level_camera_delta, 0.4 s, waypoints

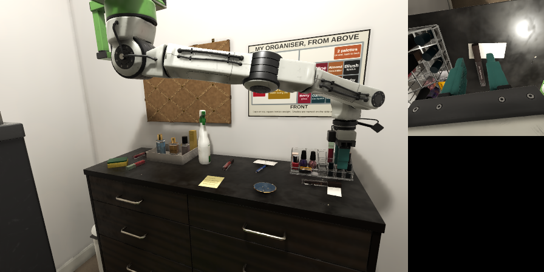R 465 270 682, 0 100 0, -36 0 -93, 36. Base. Camera 361, -1 22 98, 100 5 0

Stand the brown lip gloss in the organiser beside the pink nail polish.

R501547500500499499500 B500500500
